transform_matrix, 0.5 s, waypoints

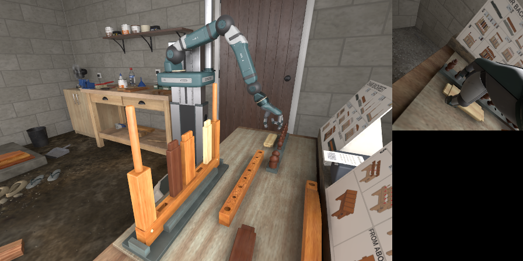R 66 604 848, -4 0 -100, 8 100 0, 34, tips 15 13 124, 15 81 126, 6 43 74. Base. Camera 1142 655 1199, -84 -41 -34, -43 90 -2
matrix: -0.996 0.085 -0.035 0.066 0.085 0.996 0.001 0.604 0.035 -0.002 -0.999 0.848; gripper: 0.034; thumb: 0.015 0.013 0.124; index: 0.015 0.081 0.126; middle: 0.006 0.043 0.074
base: 0.000 0.000 0.000

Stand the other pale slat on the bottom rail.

matrix: -0.996 0.084 -0.035 0.065 0.084 0.996 0.002 0.603 0.035 -0.001 -0.999 0.803; gripper: 0.033; index: 0.015 0.080 0.126; middle: 0.006 0.043 0.075
